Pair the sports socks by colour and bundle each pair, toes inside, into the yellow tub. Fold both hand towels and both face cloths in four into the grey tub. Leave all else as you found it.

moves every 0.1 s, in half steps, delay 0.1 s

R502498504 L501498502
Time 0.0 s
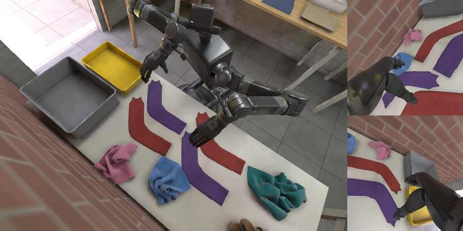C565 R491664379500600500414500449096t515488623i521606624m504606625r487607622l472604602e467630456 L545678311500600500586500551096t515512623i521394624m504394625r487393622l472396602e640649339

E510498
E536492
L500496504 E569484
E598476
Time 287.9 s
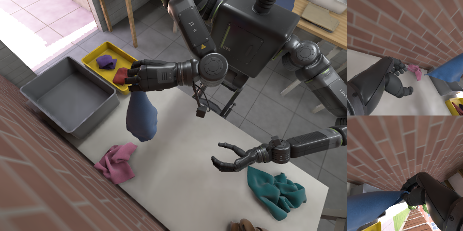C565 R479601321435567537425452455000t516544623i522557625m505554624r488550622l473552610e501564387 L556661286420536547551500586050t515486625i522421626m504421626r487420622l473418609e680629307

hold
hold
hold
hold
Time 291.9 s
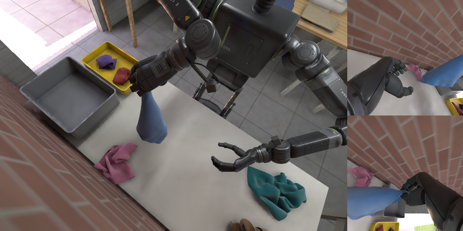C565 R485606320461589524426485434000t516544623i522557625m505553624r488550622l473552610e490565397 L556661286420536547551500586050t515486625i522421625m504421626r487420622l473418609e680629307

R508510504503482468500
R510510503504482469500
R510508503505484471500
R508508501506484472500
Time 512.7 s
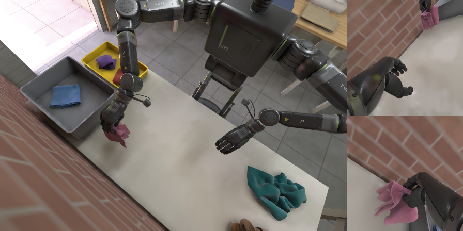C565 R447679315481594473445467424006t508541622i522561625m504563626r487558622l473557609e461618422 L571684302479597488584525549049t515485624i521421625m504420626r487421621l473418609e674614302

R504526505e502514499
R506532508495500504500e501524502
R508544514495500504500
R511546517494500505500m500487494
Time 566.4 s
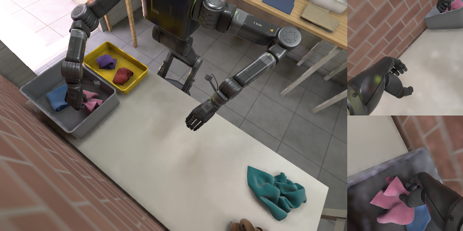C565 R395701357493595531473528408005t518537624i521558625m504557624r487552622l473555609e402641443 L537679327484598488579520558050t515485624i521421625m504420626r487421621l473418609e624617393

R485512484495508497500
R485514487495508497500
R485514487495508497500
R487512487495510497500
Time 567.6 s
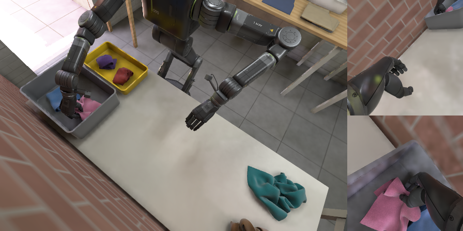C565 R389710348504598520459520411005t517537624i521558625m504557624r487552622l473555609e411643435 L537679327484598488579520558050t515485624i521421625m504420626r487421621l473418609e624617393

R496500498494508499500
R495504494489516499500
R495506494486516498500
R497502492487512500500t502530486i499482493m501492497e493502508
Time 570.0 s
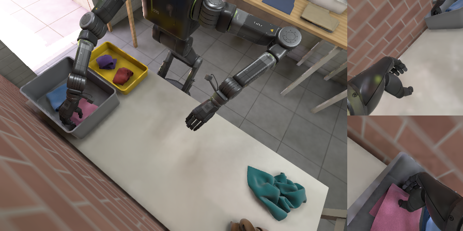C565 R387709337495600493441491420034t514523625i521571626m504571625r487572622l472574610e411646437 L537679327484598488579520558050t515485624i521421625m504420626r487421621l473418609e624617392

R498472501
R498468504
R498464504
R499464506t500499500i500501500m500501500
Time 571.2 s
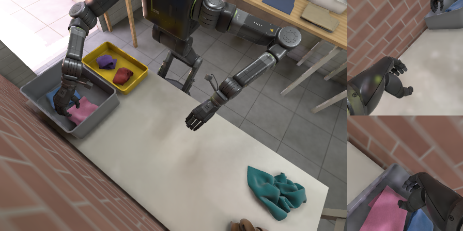C565 R389691344494599491449489414038t515520624i521573626m504573625r487574622l472576610e398641448 L537679327484598488579520558050t515485624i521421625m504420626r487421621l473418609e624617392

R517468558499476498500
R518470562499474498500t500499500i500501500m500501500r500501500
R521470565502472499500
R521470565502472499500
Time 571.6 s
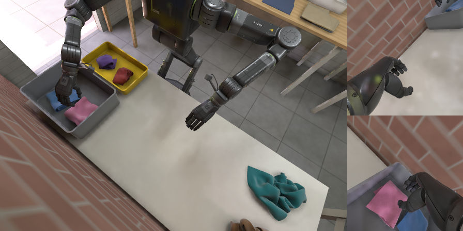C565 R393685355496599490464489407039t515520624i521574626m504574625r488574622l472576610e390640461 L537679327484598488579520558050t515485624i521421625m504420626r487421621l473418609e624617393

R513480543502482499500
hold
R501500502
hold
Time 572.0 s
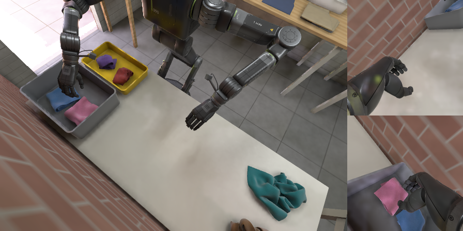C565 R396681364497599490477490403040t515520624i521575626m504575625r487575622l472576610e386638469 L537679328484598488579520558050t515485624i521421625m504420626r487421621l473418609e624617393

R500500500500498500500t500499500i500501500m500501500r500501500l500502500
R509510495498488504500e500498500
R519524492495476507500t500498500i500502500m500502500r500502500l500502500
R524534491496472508500t500498500r500502500l500502500
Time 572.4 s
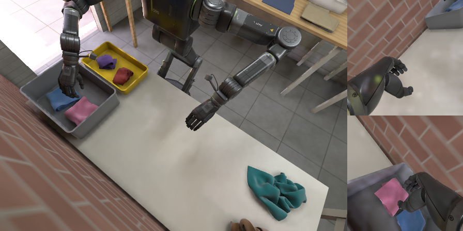C565 R396682363497599490480490403041t515519624i521575626m504575625r487575622l472578610e386638469 L537679327484598488579520558050t515485624i521421625m504420626r487421621l473418609e624617393

R521538491496474508500t500498500r500502500
R518538491497478505500t500498500i500502500m500502500r500502500l500502500
R515542493497482505500t500498500r500502500
R510544497497486502500t500498500i500502500m500502500r500502500l500502500
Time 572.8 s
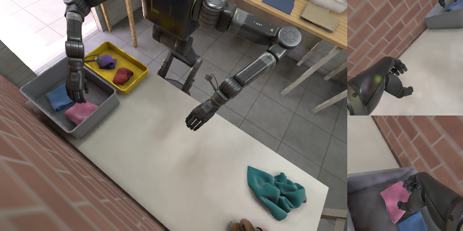C565 R401689361494599487499486401045t515517624i521577626m504577626r487578622l472580610e387641468 L537679327484598488579520558050t515485624i521421625m504420626r487421621l473418609e624617393

R507546499498492501500t500498500
R501554502498496501500
R501560502
R497560502
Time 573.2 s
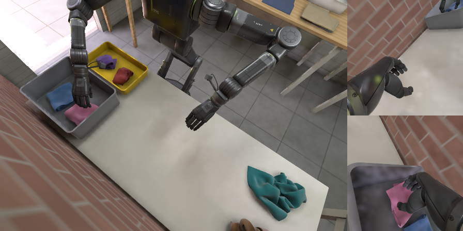C565 R403700360493599485506485401049t515515624i521579626m504579626r487579622l472582610e389646468 L537679327484598488579520558050t515485624i521421625m504420626r487421621l473418609e624617392

R498552501
R498540501
R498528501
R500520503e502502496
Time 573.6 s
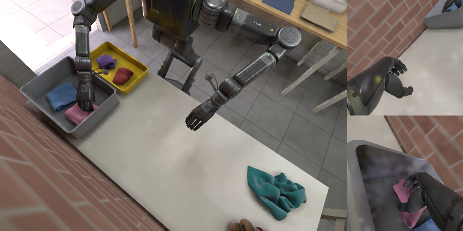C565 R403711360493599485507485401049t515515624i521579626m504579626r487579622l472582610e392651467 L537679327484598488579520558050t515485624i521421625m504420626r487421621l473418609e624617392

R500516503e502502496
R498510501
R498508501
hold
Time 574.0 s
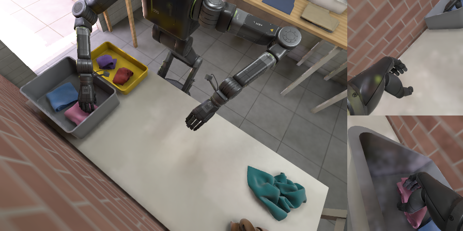C565 R403715360493599485507485401049t515515624i521579626m504579626r487579622l472582610e393652467 L537679327484598488579520558050t515485624i521421625m504420626r487421621l473418609e624617393

hold
hold
R492500506
R487500510
R486500511m501500500
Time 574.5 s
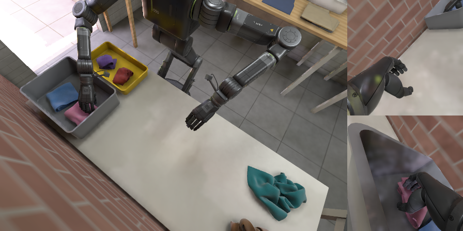C565 R402715360493598484507485401050t515515624i521579626m504579625r487579622l472582610e393652467 L537679327484598488579520558050t515485624i521421625m504420626r487421621l473418609e624617393

R486498511i500500499
R487498510
R491500507m500500499
hold
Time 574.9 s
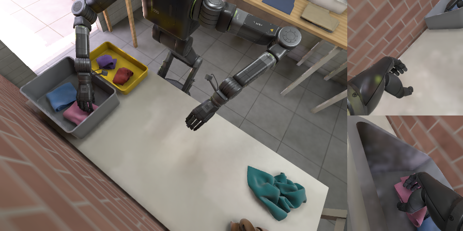C565 R400715362493598484507485401050t515514624i521579625m505579625r487579622l472582610e392651469 L537679328484598488579520558050t515485624i521421625m504420626r487421621l473418609e624617392

R497498502i500500501
R498488501
R499476498
R501464492m499500501
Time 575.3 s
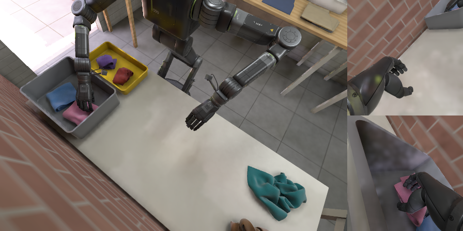C565 R399714363493599484507485401050t515514624i521579626m505580625r487580622l472582610e391651469 L537679327484598488579520558050t515485624i521421625m504420626r487421621l473418609e624617392

R501458489
R503460488503500498500
R502466486505498496500
R504470482509496495500
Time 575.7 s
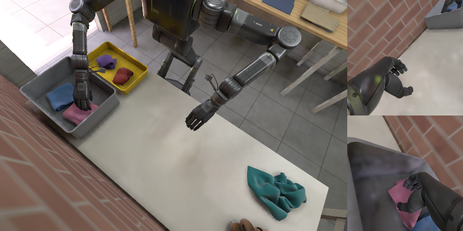C565 R400707361493599485506486401050t515514624i521579626m504580625r487580622l472582610e390648468 L537679327484598488579520558050t515485624i521421625m504420626r487421621l473418609e624617393

R502472480512494493500
R503474478514494492500
R504478476517494492500
R503484485511496494500
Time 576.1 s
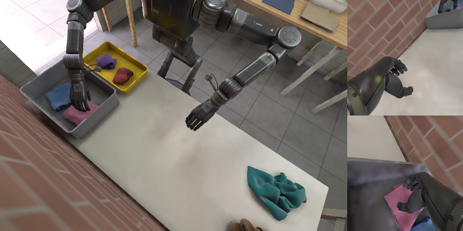C565 R401701357498600493509493401050t515514624i521579626m504580625r487580622l472582610e391643461 L537679327484598488579520558050t515485624i521421625m504420626r487421621l473418609e624617393

hold
hold
hold
hold
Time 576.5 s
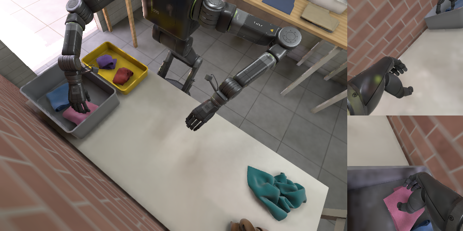C565 R401700355500600498511498401050t515514624i521579626m504580625r487580622l472582610e393641457 L537679327484598488579520558050t515485624i521421625m504420626r487421621l473418609e624617392

Rt500497500i499504500m500495498r500499500
Rt500489501i498513501m501479488r501487496l500495500
Rt501480500i496518500m502467468r502467477l504474492
Rt500478498i495521497m502472460r502464458l507459472
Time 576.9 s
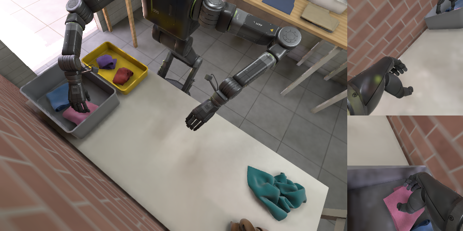C565 R401700355500600498511498401052t514511625i520584626m504571622r487576621l472580610e393641457 L537679327484598488579520558050t515485624i521421625m504420626r487421621l473418609e624617393

Rt500484498m502486467r499479456l505467456
Rr501493470l502486461
Rm500498493r501498490l501498481
Ri500501500m500500495r501500497l501500496
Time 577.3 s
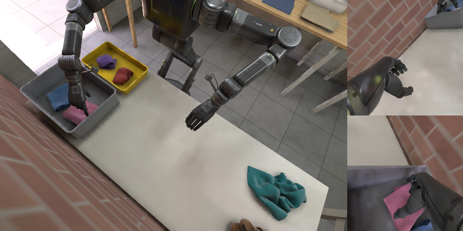C565 R401700355500600498511498401071t515489623i515605624m506543579r489541572l478538567e393641457 L537679327484598488579520558050t515485624i521421625m504420626r487421621l473418609e624617393

Rr500500498l501500498
Rm500501498r500501497
Rr500500498l500500498
Rr500500498l500500499
Rl500500499
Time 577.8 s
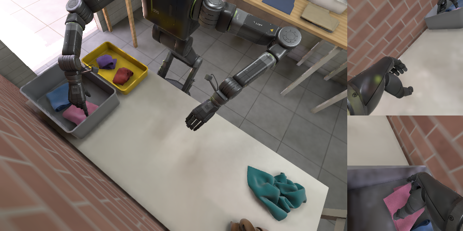C565 R401700355500600498511498401072t515488623i515606624m506543574r490540567l479539560e393641457 L537679327484598488579520558050t515485624i521421625m504420626r487421621l473418609e624617393

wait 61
R501498502503498500500t500508502i500492502
R504498499503496500500t500511503i500488503l500500499
R506500498503496500500t500506501i500494501
R504500499506498501500t500504501i500496501
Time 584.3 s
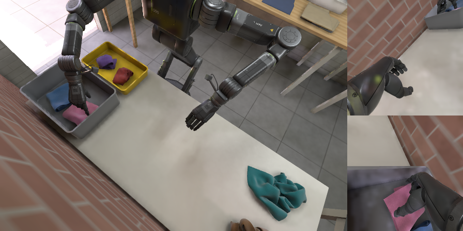C565 R402700354500600499513499401060t515496625i515597626m506543574r490540566l479539559e393641456 L537679327484598488579520558050t515485624i521421625m504420626r487421621l473418609e624617393

R504500499506498501500t500514502i500486502m500500498r500501498l500501499
R504500499503496500500t500502500i500497500m500501500r500500501l500500501
R503504500503496500500t500499499m500500501r500500501
R503504500503498500500t500495498i500505498m500500501
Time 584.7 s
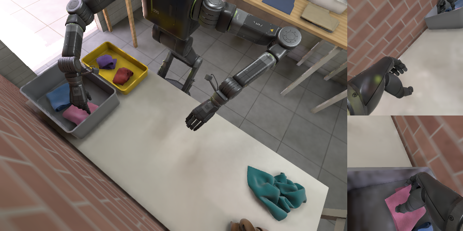C565 R403700354500600502515502401049t515503626i515589627m506544574r490540566l478539559e394641454 L537679327484598488579520558050t515485624i521421625m504420626r487421621l473418609e624617393

R504502499503498500500t500499499i500500499l501500500
R504502499503498500500t500502500i500497500
R503504500503498500500t500504500i500497500
R501506502503498500500i500496500
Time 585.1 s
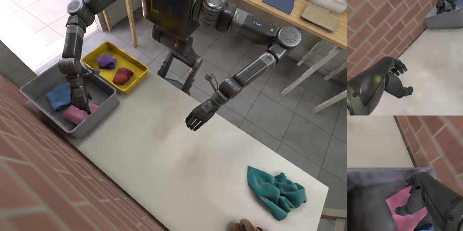C565 R404701354499600505516505401052t515501625i515590626m506544574r490540566l479539560e395641452 L537679327484598488579520558050t515485624i521421625m504420626r487421621l473418609e624617393

R501506502t500503500
R503506500503498500500t500503500i500497500
R501506502t500503500
R501506502t500503500i500497500
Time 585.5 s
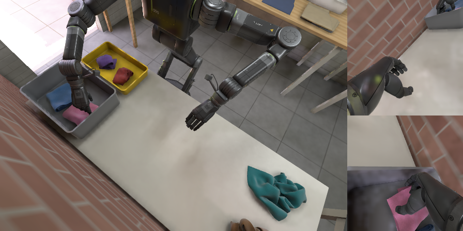C565 R405703354499600507518507402045t515505625i515587625m506544574r490540566l479539560e396641451 L537679327484598488579520558050t515485624i521421625m504420626r487421621l473418609e624617393

R500508503t500503500
R501508502500498500500t500503500i500496500
R500508500t500503500
R500508500t500503500
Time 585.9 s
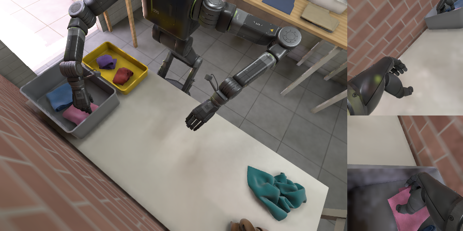C565 R405705353499600507519507402040t515508625i515583625m506544574r490540566l479539560e397642450 L537679327484598488579520558050t515485624i521421625m504420626r487421621l473418609e624617393

R500512503t500503500
R500516503t500504500i500494500r500500499l500500499e502500496
R498522501t500500499i499500500r500500499l500500499
R498524501t500500499i500501500r500500499l500501500
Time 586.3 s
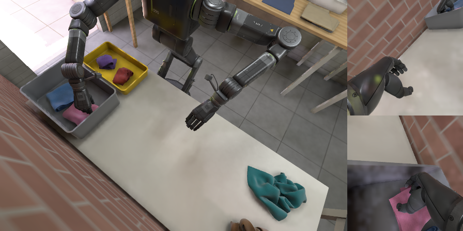C565 R405708353499600507519507402034t515512625i515579626m506544574r490540566l479539559e398643450 L537679327484598488579520558050t515485624i521421625m504420626r487421621l473418609e624617392

R500526503t500499500i500503500r500500501l500500501
R498520504r500500501
R498516504
R497512502500502500500t500501500
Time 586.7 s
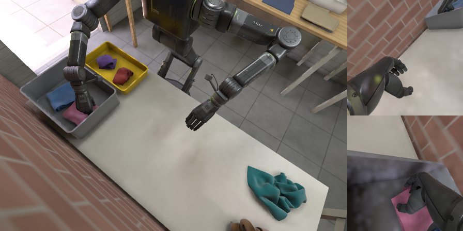C565 R405713354499600507519507402036t515511624i515582626m506544574r490540566l479539560e399645449 L537679327484598488579520558050t515485624i521421625m504420626r487421621l473418609e624617393

R497508502
R497506502500502500500i500499500
R498506504
R498504504500502500500
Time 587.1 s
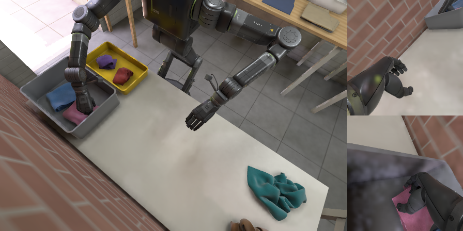C565 R404715354499600507517507402036t515512624i515581626m506544574r490540566l478539560e400646449 L537679327484598488579520558050t515485624i521421625m504420626r487421621l473418609e624617393

hold
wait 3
R498502501i500501500
R498504501497500500500
hold
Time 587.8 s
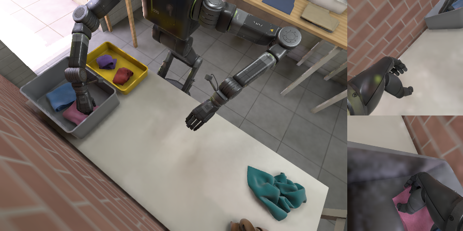C565 R404716354499600507517508402035t515512624i515581626m506544574r490540566l478539560e400647449 L537679327484598488579520558050t515485624i521421625m504420626r487421621l473418609e624617393

R498502504t501503500i500498500
R499502506500496500500t501507500i501493500m500500499r500500499l500500499
R501502507500492500500t501516498i501484498m500500497r500500497l501500497
R503502508500488500500t502528494i503473493
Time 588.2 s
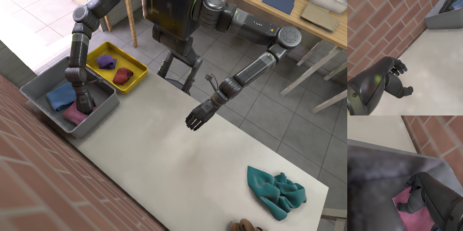C565 R404716354499600506518506402032t515514624i515579626m506544574r490540566l478539560e400647450 L537679327484598488579520558050t515485624i521421625m504420626r487421621l473418609e624617393

R503502508503486500500t502528493i503474492m500500497r500500497l501501497
R502500506503486500500t501514497i501488497m500500497r500500497l501500497
R502498506500484500500t500502500i500499501l500500498
R503498508500484500500t499498501i499504502m500500499r500500499l501500500
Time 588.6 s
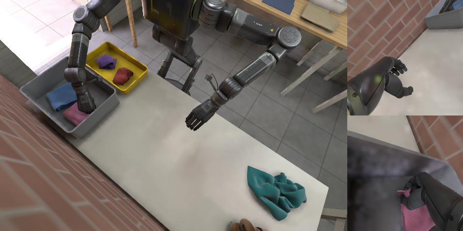C565 R404716355498600507526508404000t517538620i518555620m506544570r490540562l479540556e400647450 L537679327484598488579520558050t515485624i521421625m504420626r487421621l473418609e624617393

R502500509502484499500t499491503i498510504m500500502r500500502l500500502
R501500507502482499500t499485504i498515504m500500505r500501504
R501500507501480502500t499488503i498510502
R502500506501478502500t499490502r500500502l500500502
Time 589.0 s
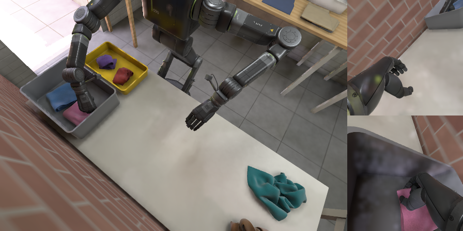C565 R405716357497600508538508408009t516531623i516565625m506544571r490540563l479539557e401648449 L537679327484598488579520558050t515485624i521421625m504420626r487421621l473418609e624617393

R502500509501478502500t500495501i499500500m500500501r500500502
R502500509503476500500i500499500r500500501l500500502
R501500507503474500500t500501500i500498500
R502500506500472500500t500505499i500497499
